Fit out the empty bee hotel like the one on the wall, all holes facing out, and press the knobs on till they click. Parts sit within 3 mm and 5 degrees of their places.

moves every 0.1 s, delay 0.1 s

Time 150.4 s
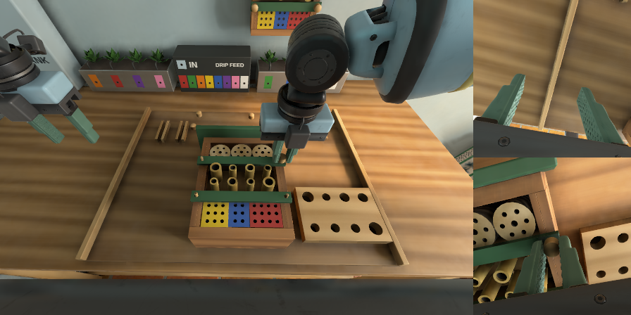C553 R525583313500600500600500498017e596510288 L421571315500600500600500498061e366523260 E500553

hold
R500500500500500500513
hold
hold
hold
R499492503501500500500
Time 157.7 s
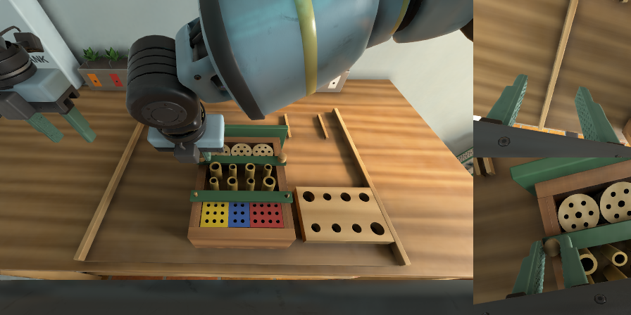C553 R482581314501595530600499498026e553502291 L421570315500600500600500498048e366523260 E500553

hold
hold
hold
R502490500 L505501505500495500500
R506474500499500500500 L514502514500486500500
R517464501498500500500 L523506523500478501500
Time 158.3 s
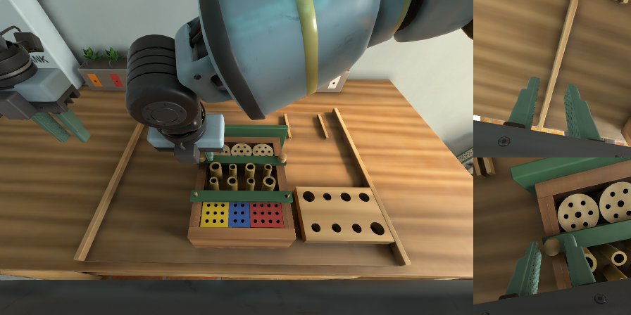C553 R482580314501595530600499498028e553502291 L421570315500600500600500501030e367523261 E500553

R532464501497500500500 L528512527500474501500
R544474500496500501500e549497497 L530517529500472500500
R551486500496500500500e555506498 L530518529500471500500
R556496500495501500500e556509495 L530518530500470500500e530498530
R556501500495500500500e554508491 L529517530500470500500e531499527
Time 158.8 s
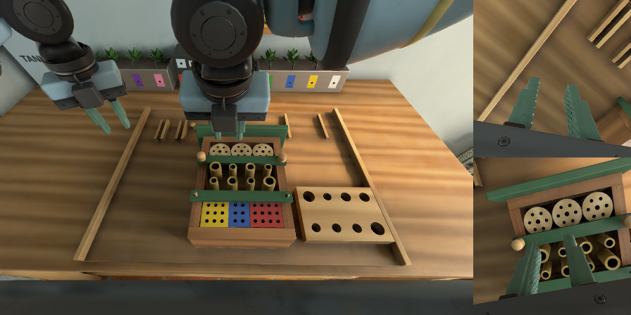C553 R500564314500597525600500498028e575498288 L436577329499600500588501547030e380521276 E500553

R557504500495500500500e553509487 L529517529501471500500e533502526
R556504500495500499500 L530517529501471500500e534506525
R556503500495500499500 L530517529501471500500e536505523
R556503500495500500500 L529517529500471499500
R555503500496500500500 L529517529500471499500
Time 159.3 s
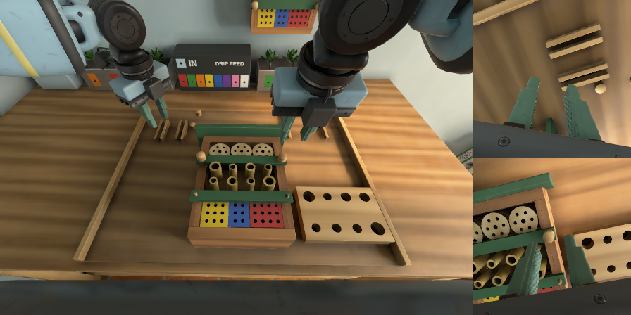C553 R530566313500599516600500498028e603504281 L452586345499600500550501586030e399522290 E500553

R556504500495500500500 L530518529500470500500
R556503500495501499500e538515471 L526518525501474500500
R557503500495501499500e534515470 L518519518501482500500
R556502499495500499500e530515470 L509515510501490500500
R555503499495500500500 L504508504
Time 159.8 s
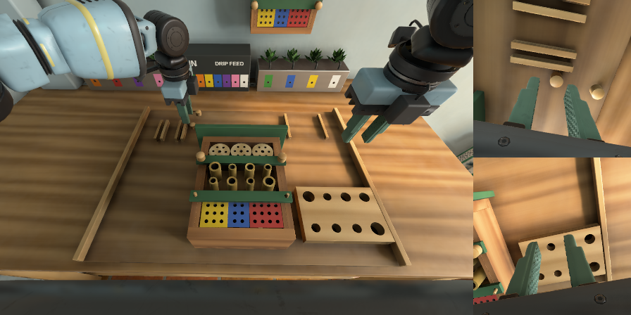C553 R561567313499600507600501498028e625513266 L466596358500600499505501600030e418529299 E500553

R550503500496500500500
R544504500497500499500
R531503501498500499500
R514501501
hold
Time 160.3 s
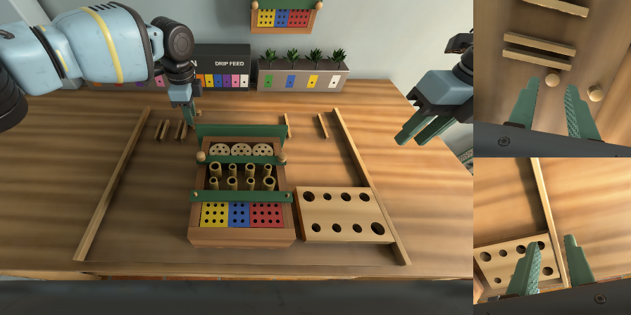C553 R585569312499600500600501498028e635521254 L467597359500600500502500600030e420531300 E500553

R499500500
hold
L500504500
L500511500
L499517500
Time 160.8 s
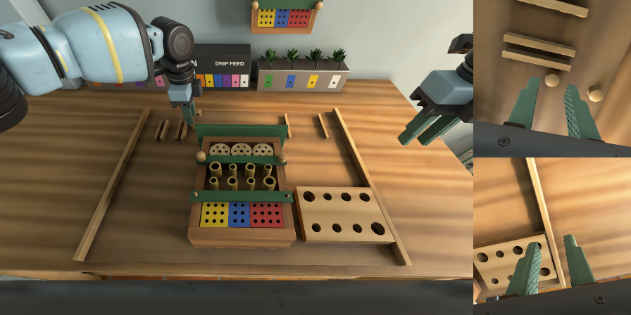C553 R586569312499600500600501498028e636521253 L467598359500600500502500600030e420531300 E500553

L499518500
L500514500
hold
L500501500
hold
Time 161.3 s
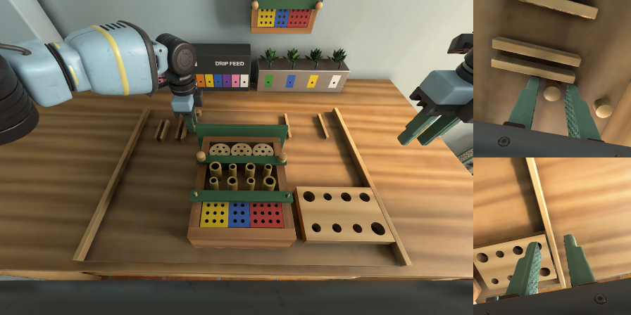C553 R586569312499600500600501498028e636521253 L467605359500600500502500600030e420535300 E500553

L500500500
L500500500500500500470
hold
hold
hold
hold
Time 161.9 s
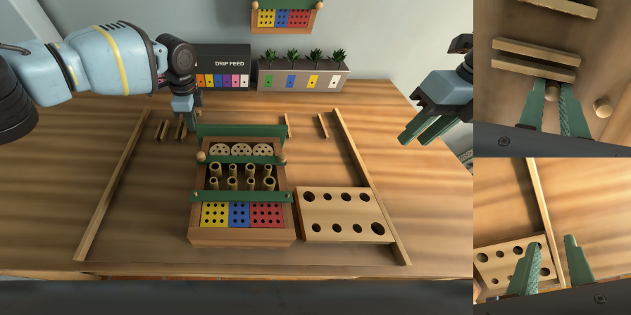C553 R586569312499600500600501498028e636521253 L467605359500600500502500600017e420535300 E500553

hold
L500492500e501493500
L500478500e501484499
L501463497500501500500
L502453493500504500500
L504452484499511500500
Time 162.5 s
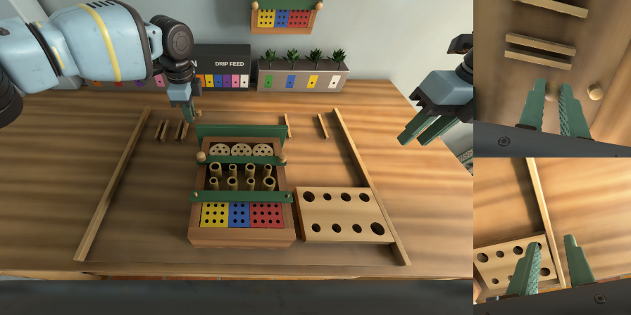C553 R586570312499600500600501498028e635521253 L467594359500600500503500600017e419529299 E500553

L506456473499518500500
L508465462500524500500e481476489
L509476455500529500500e479481488
L510484451499532500500e481486489
L510489451499532500500e483490490
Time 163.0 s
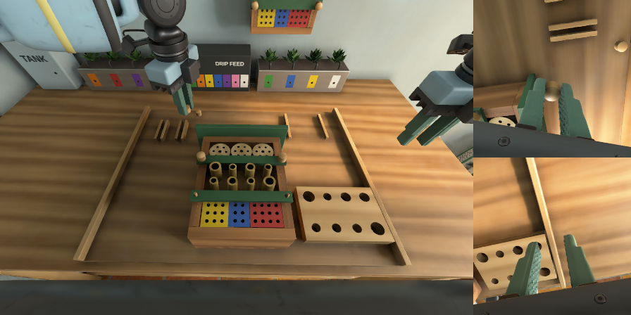C553 R586570312499600500600501498028e636521254 L470575341499600501543500590017e411517294 E500553

L511490451499532500500
L511490451499532500500
L511490450499532500500
L511489450499532500500e494492494
L511490450499533500500e496492495
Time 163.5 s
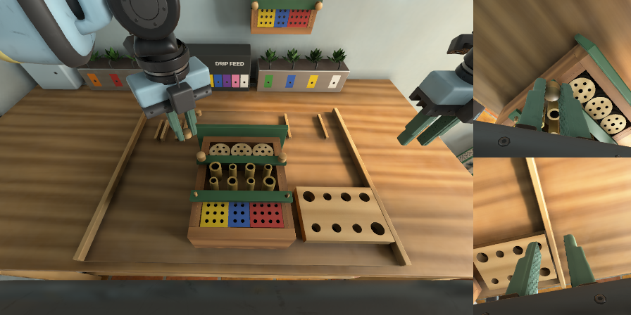C553 R586569312499600500600501498028e636521253 L476569314499600500586501550017e403513290 E500553

L511492450499533500500e500493497
L510504456499529500500
L508521465499523500500
L505531478499515500500
L503529490
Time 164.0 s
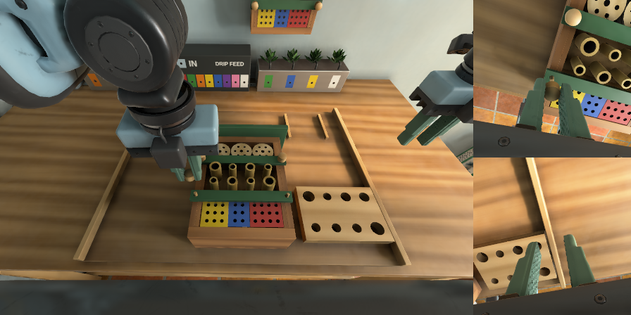C553 R586569312499600500600501498028e635521254 L480573292499600500600501501017e403512289 E500553

L501519497500501499500
hold
hold
L500500501
hold
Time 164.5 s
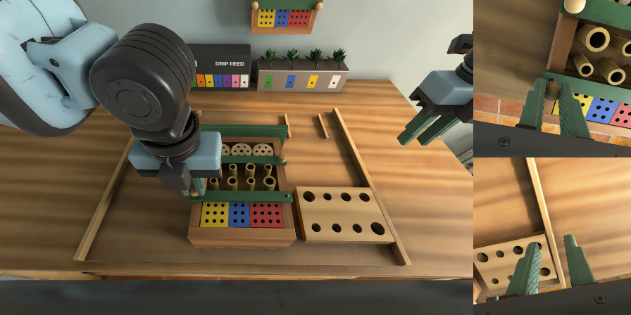C553 R586569312499600500600501498028e636521254 L480579290500600500600500498017e404516291 E500553

hold
L500502501
L500504501
L500507500
L500507500
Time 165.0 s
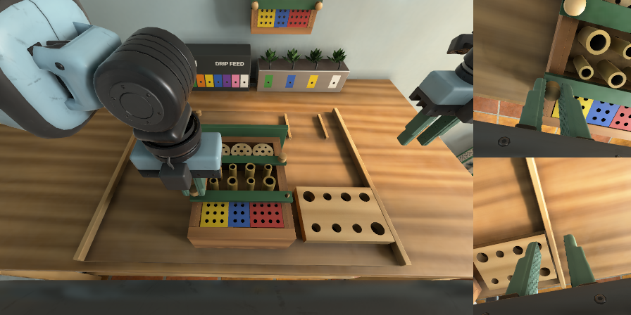C553 R586569312499600500600501498028e636521253 L480580291500600500600500499017e404517291 E500553

L500506500
hold
hold
hold
L500500500500500500513
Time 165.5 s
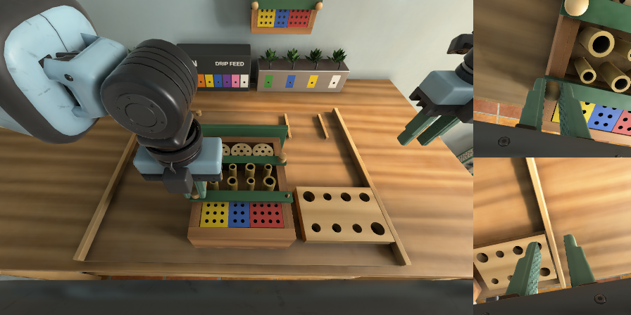C553 R586569312499600500600501498028e636521253 L480583291499600500600501499017e404518292 E500553

hold
hold
hold
L500492502
L499478507501500500500e500487495
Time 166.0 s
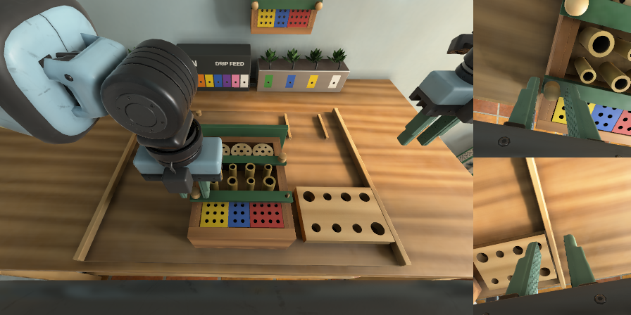C553 R586569312499600500600501498028e636521253 L480582291499600500600501499030e404518292 E500553

L497471520502500500500e497485493
L495477535503500500500e497491495
L493487547503500500500
L493497551503500500500
L493503552504500500500
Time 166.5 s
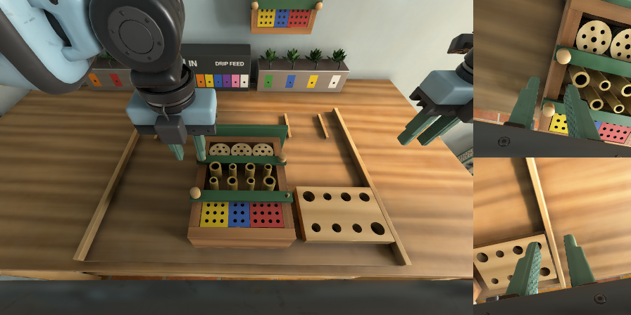C553 R586569312499600500600501498028e636521253 L478572307500600504600500499030e403514290 E500553

L493504552504500500500
L492503553504500500500e507505505
L492504553505501500500e511503506
L493504553505501500500
L493504552504500500500
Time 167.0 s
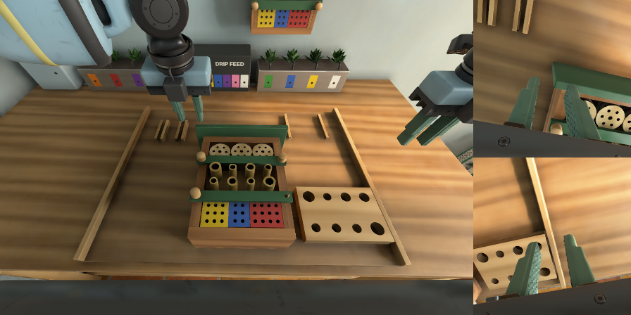C553 R586570312499600500600501498028e636521254 L475573335500599511600500498030e406518293 E500553

L493505553504500500500
L493506553505500500500
L493512551505500500500e523511510
L494519548504500500500e525513509
L495528541504500500500
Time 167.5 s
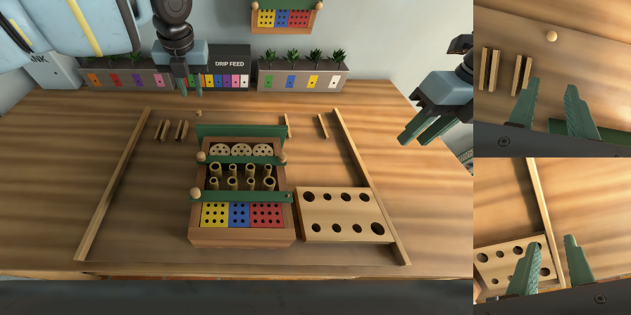C553 R586570312500600500600500498028e636521254 L471577363500599517600500498030e416523297 E500553

L496537531
L498540520502500500500
L499537510502500500500
L501525503
L500511500
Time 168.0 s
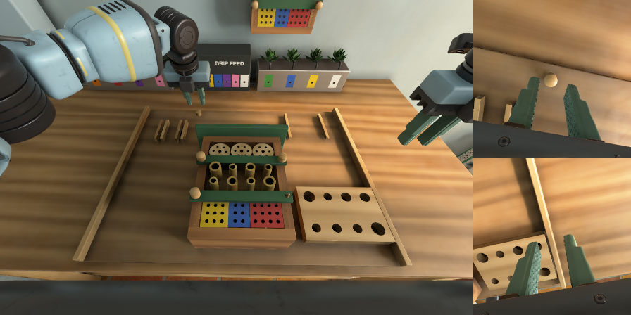C553 R586569312499600500600501498028e635521253 L469595375500598520600500498030e425535301 E500553

hold
hold
hold
L500507500
L500515500
L500519500
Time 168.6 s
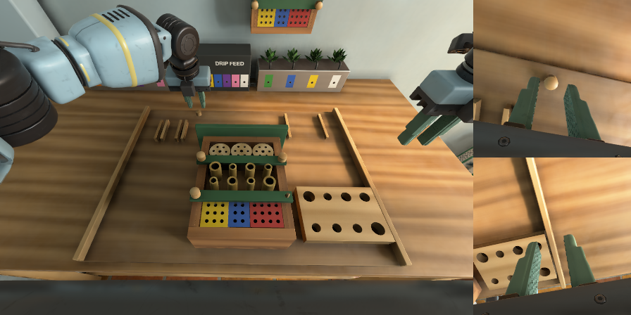C553 R586569312499600500600501498028e636521253 L470598375501598521600500498030e424537301 E500553

L501517501e504506501
L501510500
L500504500
hold
L500500500
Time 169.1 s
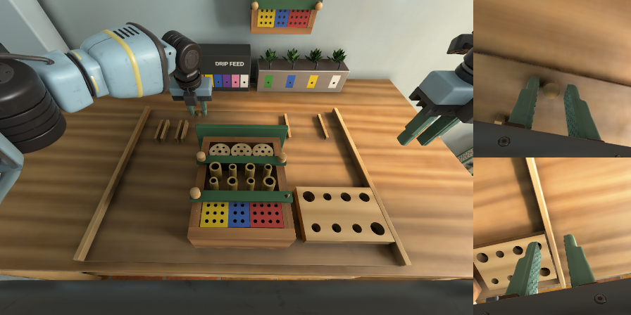C553 R586570312499600500600501498028e635521254 L470605375501598521600500498030e425540301 E500553

L500499500500500500470
hold
L500500500
hold
L500498500
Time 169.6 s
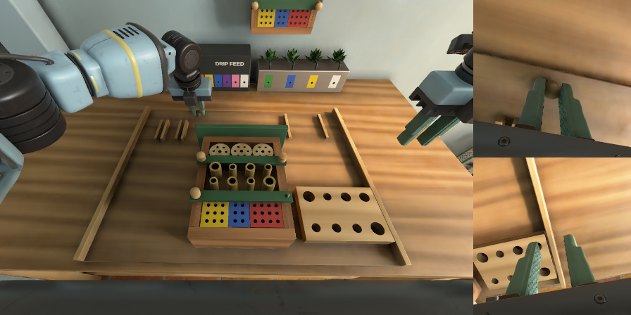C553 R586570312499600500600501498028e636521254 L470605375501598521600500498017e425540301 E500553

L500486500
L501472498
L505460492
L510455485e493472496
L517458476
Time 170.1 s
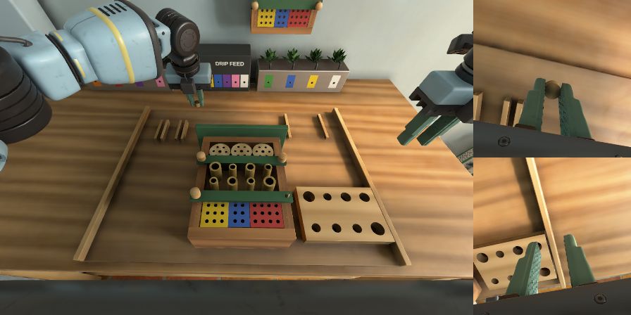C553 R586569312499600500600501498028e636521253 L471592373501598521600500498017e423535301 E500553

L522465467
L525475461
L528481458
L529487455e501484497
L529490455e504484497
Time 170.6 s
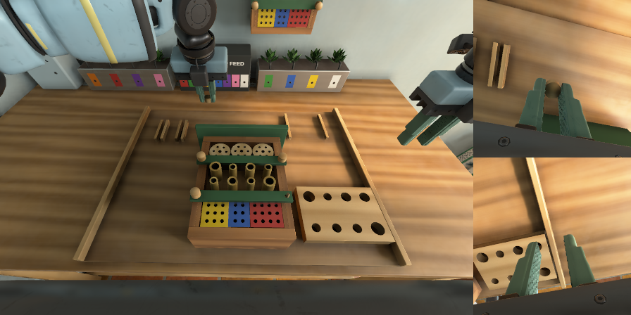C553 R586569312499600500600501498028e636521253 L483576353500598521600500498017e420523298 E500553

L530491454e507487498
L530491455e510487498
L530491455
L530492455
L530491456
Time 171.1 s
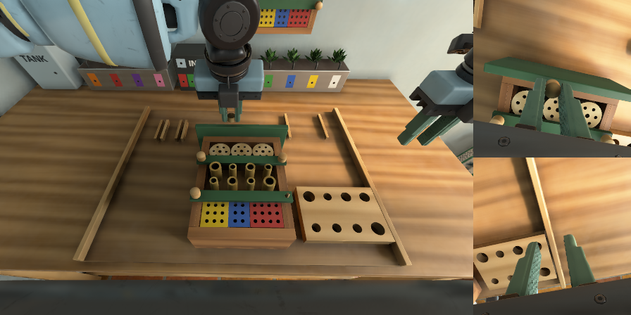C553 R586569312499600500600501498028e636521253 L499572329500598521600500498017e423515297 E500553

L529491455
L529491455e525484496
L529492455
L530495455
L528501456
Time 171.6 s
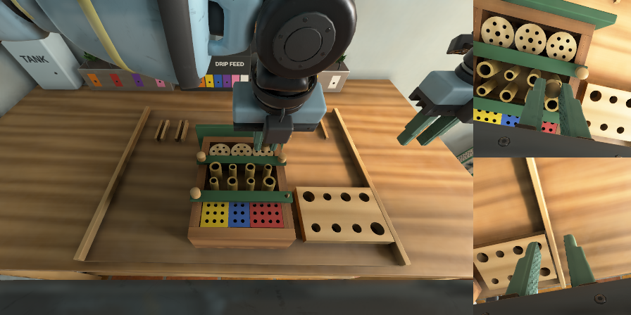C553 R586570312499600500600501498028e635521254 L514567305500598521600500498017e436508295 E500553

L524514463
L518526472
L510529485
L504523495e508508502
L500513499
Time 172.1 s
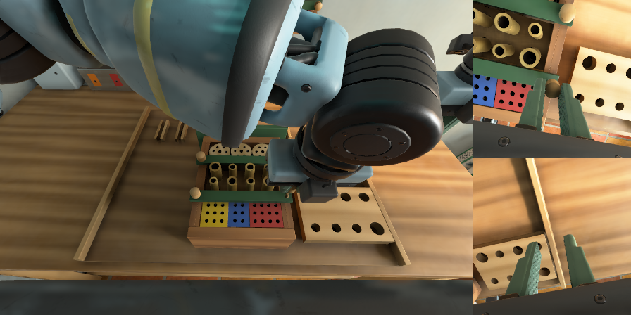C553 R586570312499600500600501498028e635521254 L524577290500598521600500498017e449510295 E500553

hold
hold
L500500501
hold
hold
L500501500
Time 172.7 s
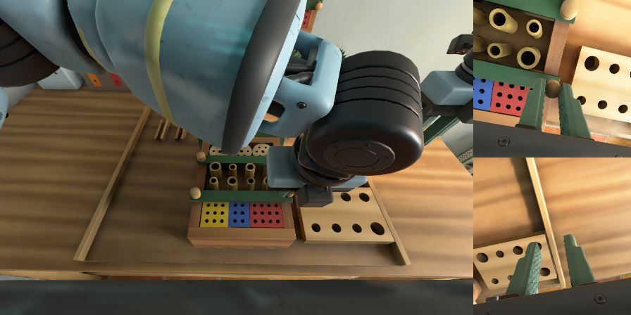C553 R586570312499600500600501498028e636521253 L524579290500598521600500498017e450510295 E500553

L500503500
L500506500
L500507500
L500507499
L500509500
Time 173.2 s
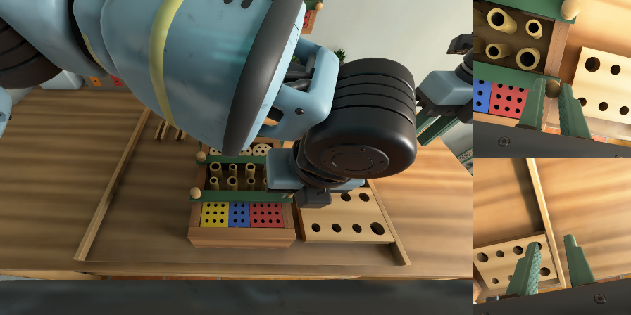C553 R586570312499600500600501498028e636521254 L524580290500598522600500498017e450511296 E500553

hold
hold
hold
L500503498
L500501498
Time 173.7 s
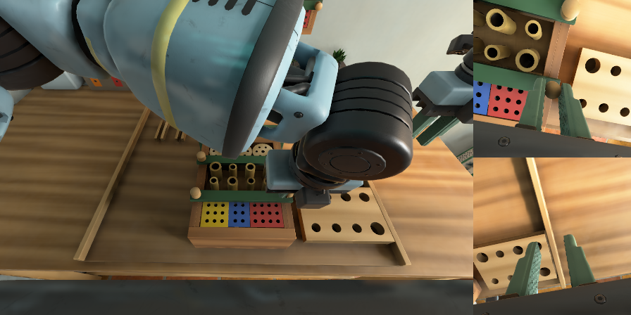C553 R586570312499600500600501498028e636521254 L524581290500598522600500498017e450511296 E500553

L500499500
L500498500500500500500
hold
hold
hold
L500500500503500500500
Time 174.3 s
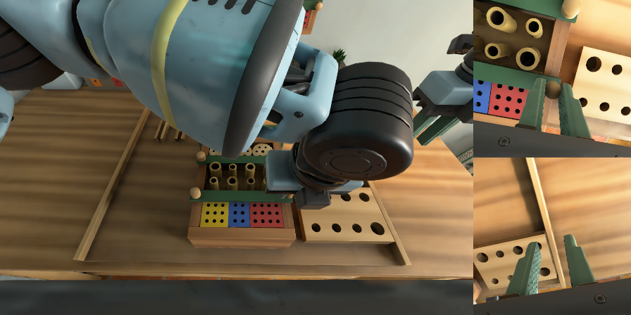C553 R586570312499600500600501498028e636521254 L524581290500598521600500498017e450512296 E500553

L500500500506500500500
L500500500507500500500
L500500500507500500500
L500500501507500500500
L499500500507500500500
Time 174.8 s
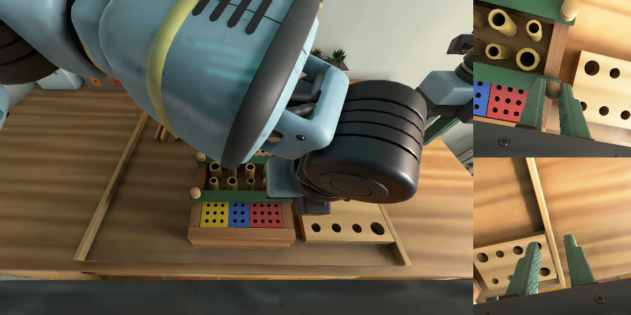C553 R586570312499600500600501498028e636521254 L524581290500595530600500498017e452509294 E500553

L499500500506500500500
L500500500507500500500
L500500500507500500500e508492494
L500499500507500500500
L500499500506500500500
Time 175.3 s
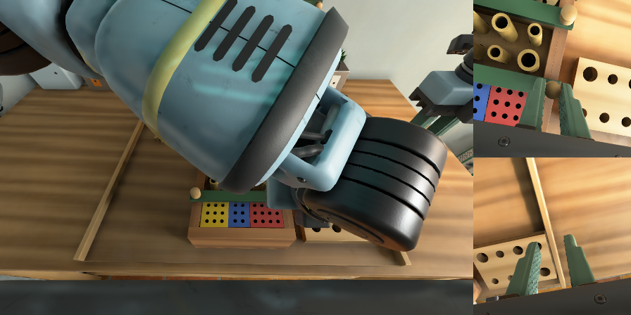C553 R586570312499600500600501498028e636521253 L523581290500591542600500498017e455506292 E500553

L500500500506500500500
L500502501
L500505500e502505502
L500500500
hold
